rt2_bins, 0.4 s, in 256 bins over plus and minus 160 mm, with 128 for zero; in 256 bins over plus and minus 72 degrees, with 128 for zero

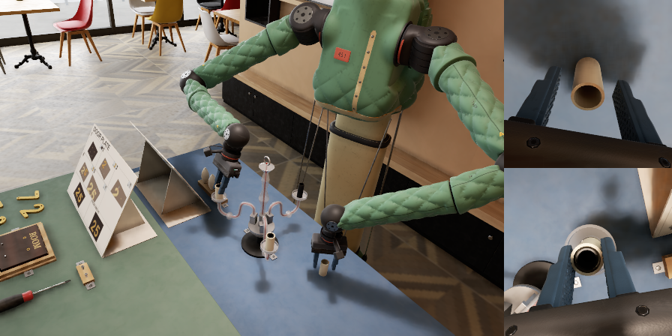R 664 -216 198, 32 -11 -94, -37 -93 -1, 26. L 610 205 42, 0 0 -100, 50 -87 0, 52. Base. Camera 1525 493 1028, -69 -46 -55, -58 81 5

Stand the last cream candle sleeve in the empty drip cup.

0 128 128 128 128 128 128 217 128 128 128 128 128 128 255 128 128 128
